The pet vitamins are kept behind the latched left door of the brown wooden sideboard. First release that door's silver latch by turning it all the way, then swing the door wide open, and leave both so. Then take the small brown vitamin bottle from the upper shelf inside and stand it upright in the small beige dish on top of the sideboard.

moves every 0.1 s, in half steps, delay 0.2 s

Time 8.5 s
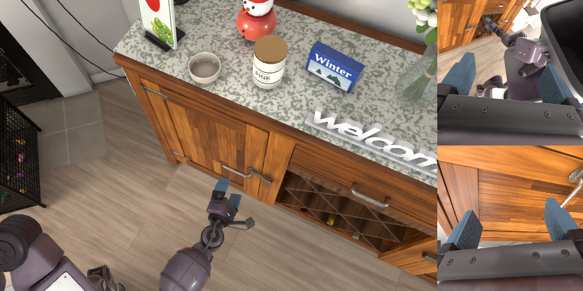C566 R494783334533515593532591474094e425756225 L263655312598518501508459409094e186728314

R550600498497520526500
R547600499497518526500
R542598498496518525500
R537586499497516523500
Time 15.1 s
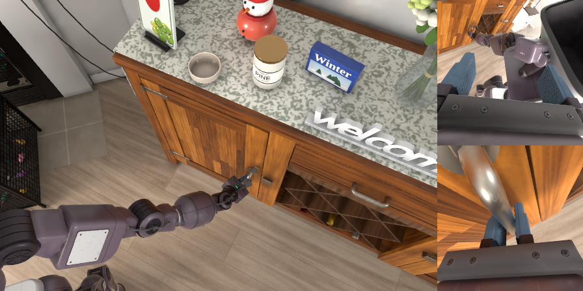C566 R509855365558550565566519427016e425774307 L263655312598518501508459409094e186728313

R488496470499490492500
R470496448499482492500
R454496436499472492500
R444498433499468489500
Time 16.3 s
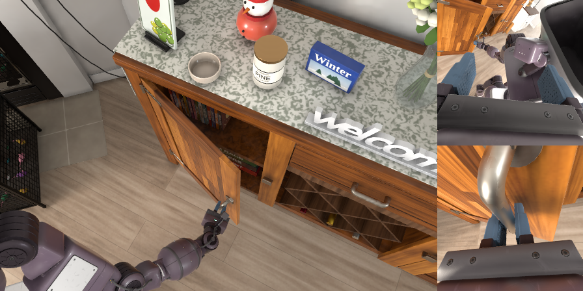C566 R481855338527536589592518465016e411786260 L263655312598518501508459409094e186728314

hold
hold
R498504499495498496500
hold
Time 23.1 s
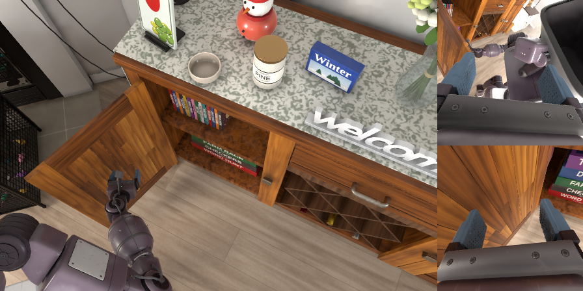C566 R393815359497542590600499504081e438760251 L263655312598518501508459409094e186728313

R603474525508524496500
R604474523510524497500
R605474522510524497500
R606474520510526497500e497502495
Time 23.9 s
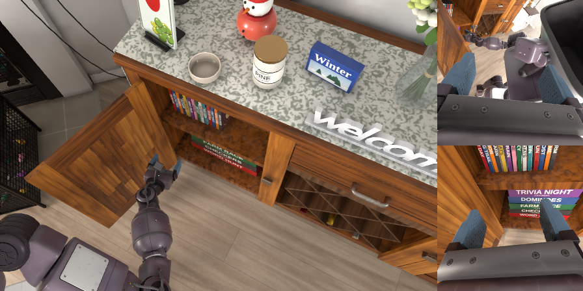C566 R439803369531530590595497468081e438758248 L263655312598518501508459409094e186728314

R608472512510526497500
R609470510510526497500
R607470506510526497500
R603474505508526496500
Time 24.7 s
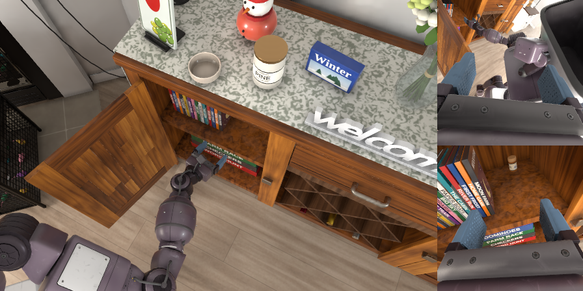C566 R480792372561518577579499438081e440758255 L263655312598518501508459409094e186728314

R514496498
hold
hold
hold
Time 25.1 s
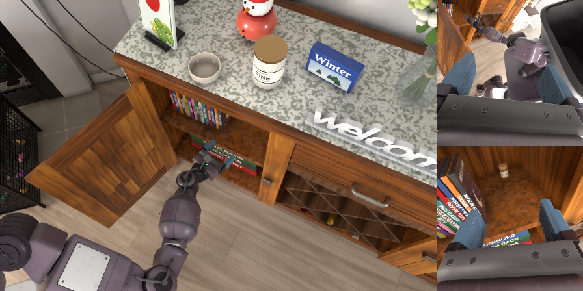C566 R486791372565516575576500435081e441759257 L263655312598518501508459409094e186728314

R500492497500504500500
R502482491500506500500
R505464484502510501500
R507450478500516503500
R509432469499522502500
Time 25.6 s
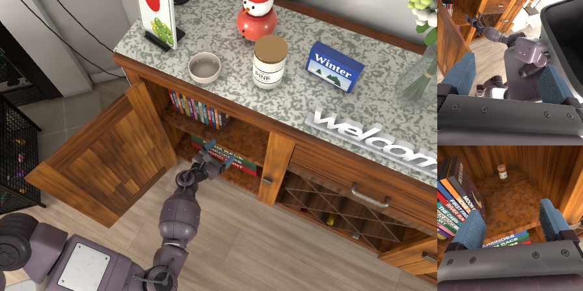C566 R486789372566516573574500433081e441757256 L263655312598518501508459409094e186728314

R511418463499528502500e519460482
R512408459498530503500e516462482
R512404456498532503500e517460485
R513402454499532502500
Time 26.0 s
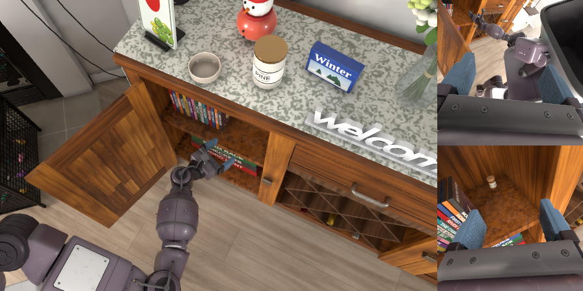C566 R488775365577517562563501422081e445750252 L263655312598518501508459409094e186728314

R515402458499532502500
R522404466498532503500
R527404473499534504500
R533404478500534503500
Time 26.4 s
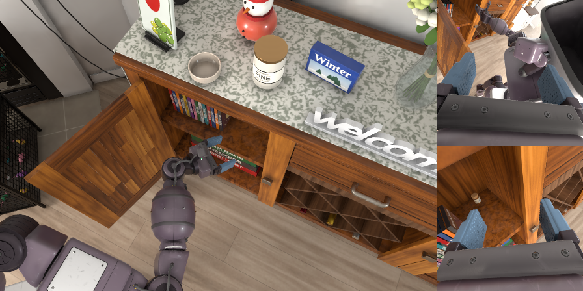C566 R490754356588520542543500410081e449741250 L263655312598518501508459409094e186728313

R538404487500532503500e522470540
R543404493499532504500e522472553
R545406498499532504500
R549412503499532502500
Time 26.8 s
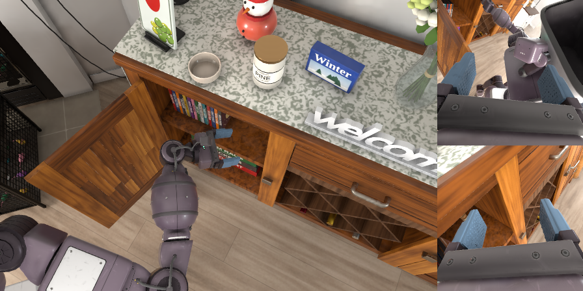C566 R497734351595523520520501402081e454733256 L263655312598518501508459409094e186728313

R553418507499532502500
R562432516500530503500
R568446523500526503500
R573464530500524500500
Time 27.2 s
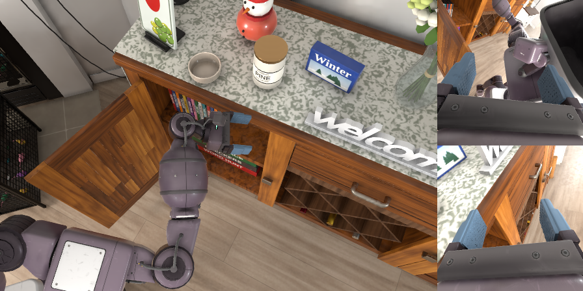C566 R508715351597525496496500400081e458725269 L263655312598518501508459409094e186728314

R575476534500520497500
R568484533500516497500
R556490526500512500500
R538494517500508500500
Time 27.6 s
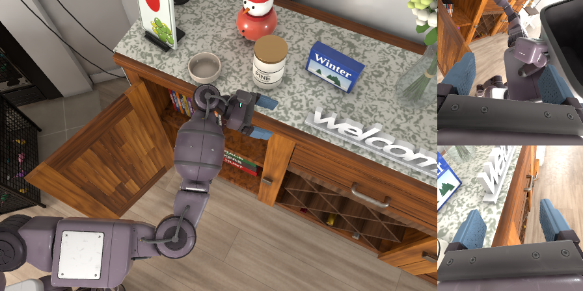C566 R523706357594526479478500402081e460716286 L263655312598518501509459409094e186728314

R524498511501504498500
R512500507500502497500
hold
R500500500500500500500
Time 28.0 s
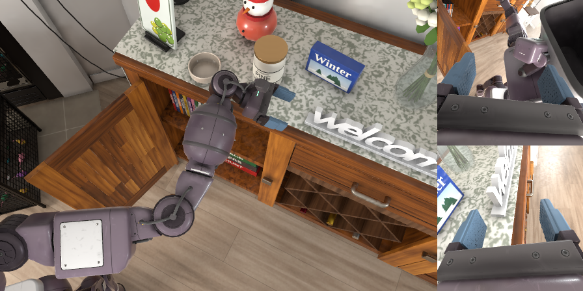C566 R532704361592526472471500404081e459712296 L263655312598518501509459409094e186728314

hold
R500502500
R506506502
R513510503
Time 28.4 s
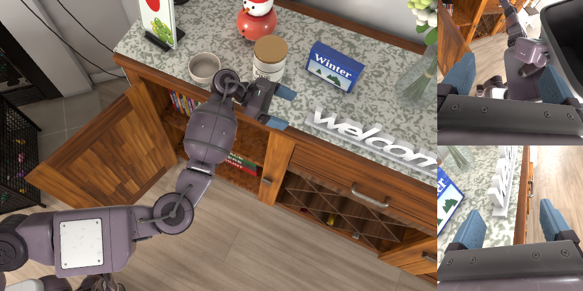C566 R533704362592526471470500404081e459711296 L263655312598518501508459409094e186728314

R523516503500502500500
R533522503500506500503
R540528504500506500500
R544528502500504500500
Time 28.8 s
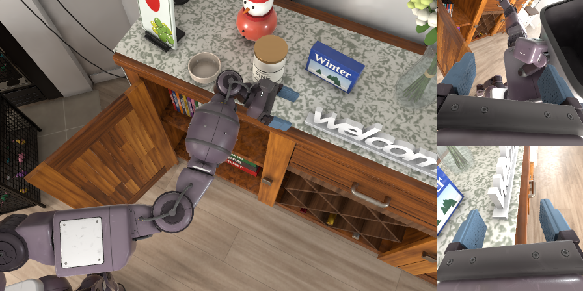C566 R536706362592526471470500405081e459711298 L263655312598518501508459409094e186728314

R545524498500504500500
R545518495
R540512491500502500500
R538508487500502500497
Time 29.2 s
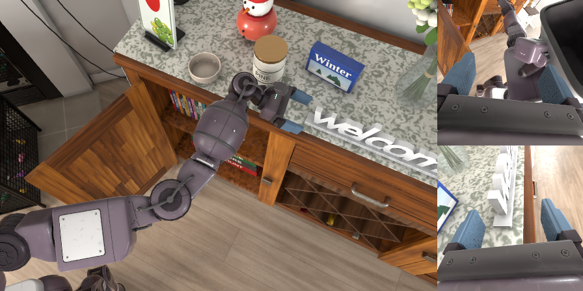C566 R545712362591526467466500406084e457710305 L263655312598518501509459409094e186728314

R537506489
R537506489
R531504489
R526504490
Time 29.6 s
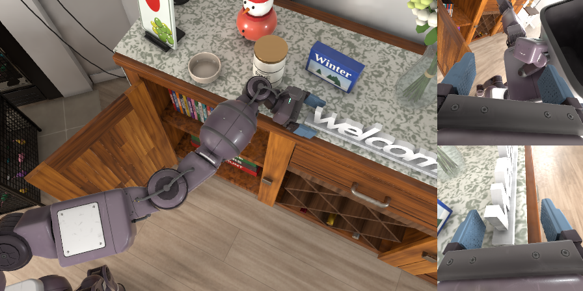C566 R554714360590526466464500407084e455709311 L263655312598518501509459409094e186728314

R518502494
R512502494
hold
hold
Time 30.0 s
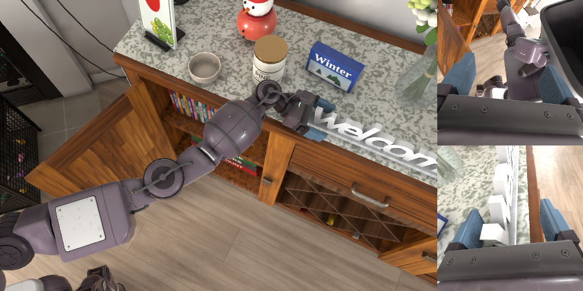C566 R560715358590526466465500406081e453707316 L263655312598518501508459409094e186728314

R500500500500502500500
R500500500500502500497
hold
hold
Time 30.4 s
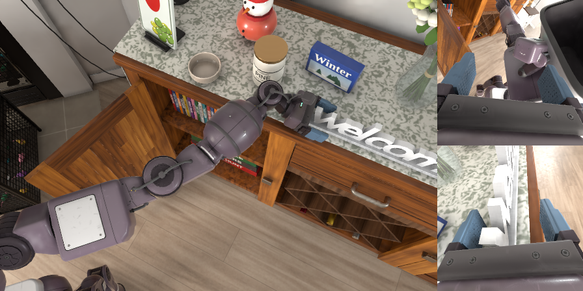C566 R560715357590526465464500407081e452707318 L263655312598518501508459409094e186728314

R500500500500500500497
hold
R500500500500500500497
hold
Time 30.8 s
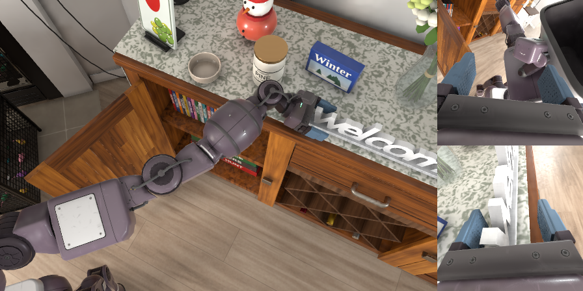C566 R560714357590526465464500407075e452706318 L263655312598518501508459409094e186728314

R500500500500500500497
hold
R500500500500500500497
hold
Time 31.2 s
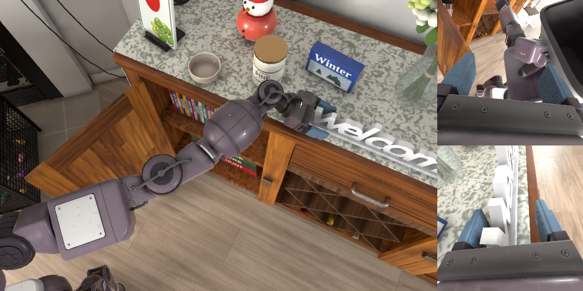C566 R560714357590526465464500407069e452706318 L263655312598518501508459409094e186728314

R500500500500500500497
hold
R500500500500500500497
hold
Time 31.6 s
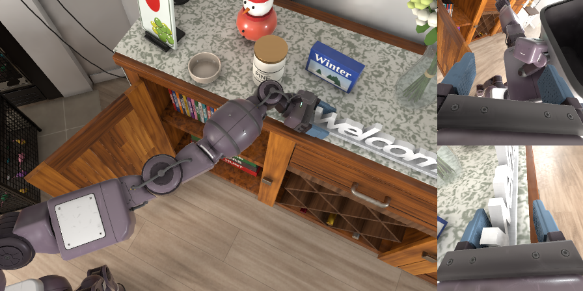C566 R560714357590526465464500407063e452706318 L263655312598518501508459409094e186728314

R500500500500500500497
hold
R500500500500500500497
hold
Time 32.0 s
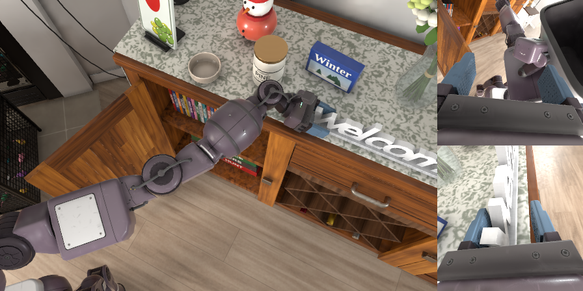C566 R560714357590526465464500407057e452706318 L263655312598518501508459409094e186728314

R500500500500500500497
hold
R501500498500500500497
hold
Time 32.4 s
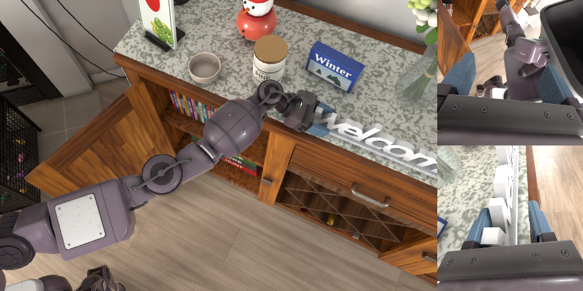C566 R560714357590526465464500407051e452706318 L263655312598518501508459409094e186728314

R500500500500500500497
hold
R500500500500500500497
hold
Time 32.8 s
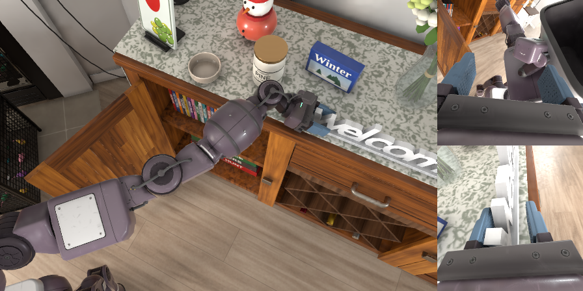C566 R560714357590526465464500407045e452706318 L263655312598518501508459409094e186728314

R500500500500500500497
hold
R500500500500500500497
hold
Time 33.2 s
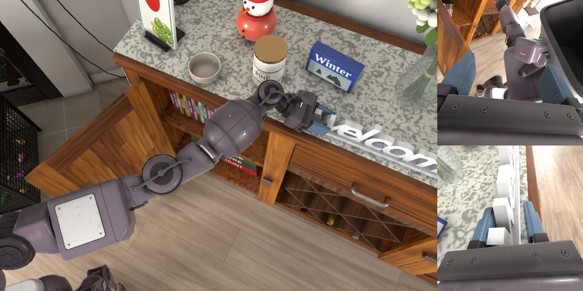C566 R560714357590526465464500407039e452706318 L263655312598518501508459409094e186728314

R500500500500500500497
hold
R500500500500500500497
hold
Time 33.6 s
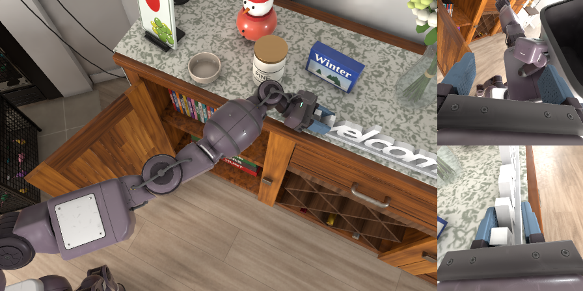C566 R560714357590526465464500407033e452706318 L263655312598518501508459409094e186728314

R500500500500500500497
hold
R500500500500500500497
hold
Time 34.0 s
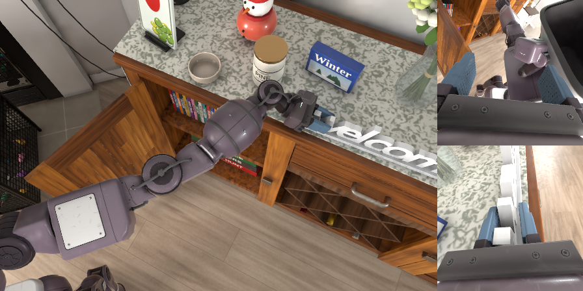C566 R560714357590526465464500407027e452706318 L263655312598518501508459409094e186728314

R500500500500500500497
hold
R500500500500500500497
hold
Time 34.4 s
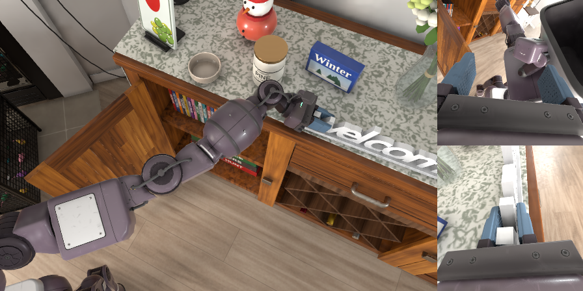C566 R560714357590526465464500407021e452706318 L263655312598518501508459409094e186728314

R500500500500498500497
hold
R500500500500500500497
hold
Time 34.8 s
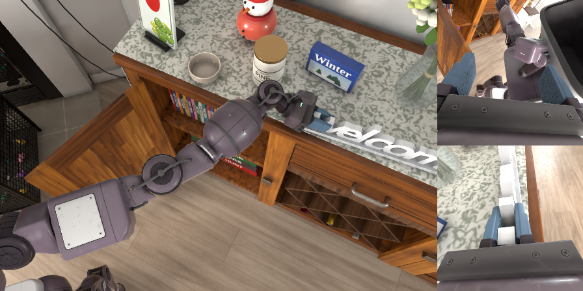C566 R560714357590526465464500407016e452707318 L263655312598518501508459409094e186728314

R502500501500500500497
hold
R500500500
hold
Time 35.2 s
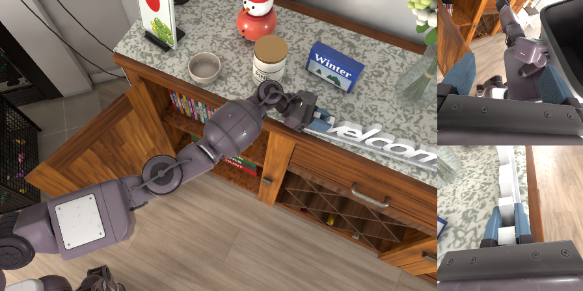C566 R560714357590526465464500407016e452706319 L263655312598518501508459409094e186728314

hold
R500500500500500500492
R500500500500500500492
R498496499500500500492
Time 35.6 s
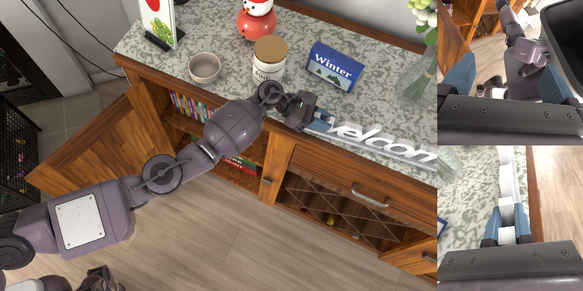C566 R560714357590526465464500407016e452706318 L263655312598518501508459409094e186728314

R497490500
R496484499
R493478499
R491478495
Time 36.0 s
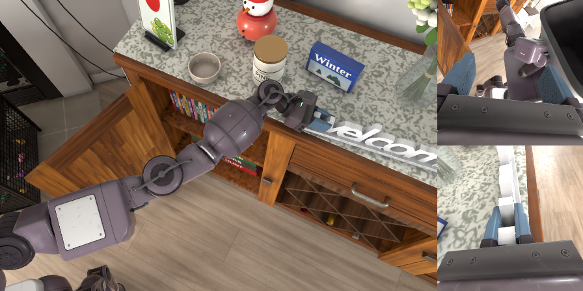C566 R560714357590526465464500407016e452706318 L263655312598518501508459409094e186728314

R491478495
R495484496
hold
hold
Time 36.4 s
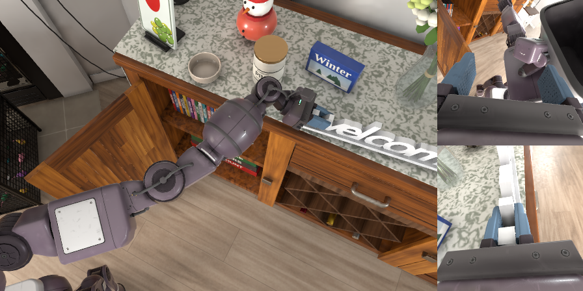C566 R558709357590527465464500407016e454705313 L263655312598518501508459409094e186728314

hold
R498498499500500497500
Re503492492
Re504480495
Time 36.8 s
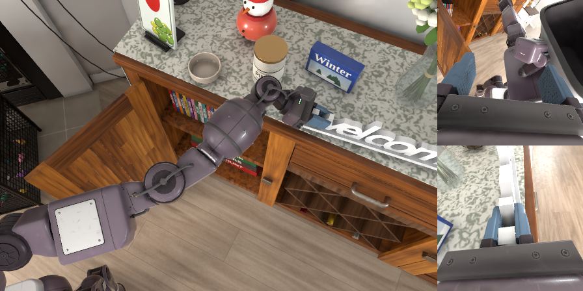C566 R558709356590526465464500407016e454705313 L263655312598518501508459409094e186728314

Re501478496
Re500478500 Le500502497
hold
R499498502e499482502
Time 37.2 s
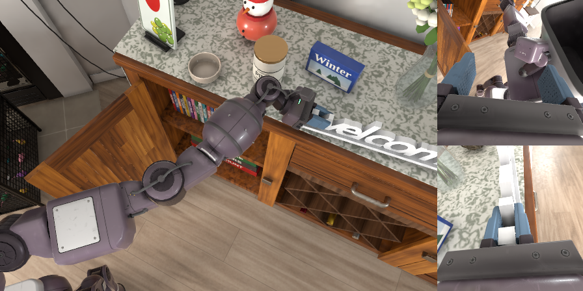C566 R558709356590526465464500407016e455702312 L263655312598518501508459409094e186728313

Re499476502
R500496500e496476502
Re496480505
Re496482505
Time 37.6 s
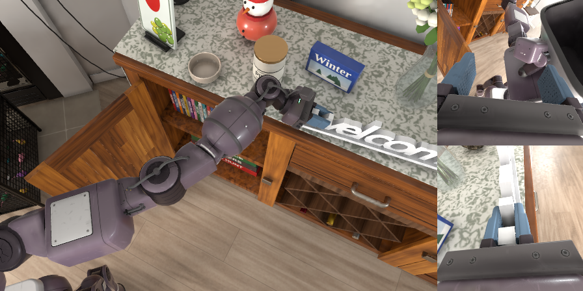C566 R558709356590526465464500407016e454697312 L263655312598518501508459409094e186728313

Re495480506
R500496500500500497500
Re495484506
Re494482508
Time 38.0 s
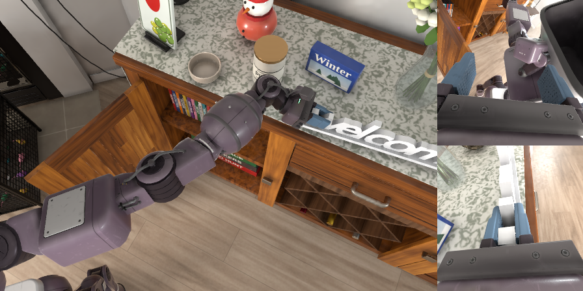C566 R558709356590526465464500407016e453693313 L263655312598518501508459409094e186727313

Re492482507
Re492484507
Re493486509
R497500498e498484503
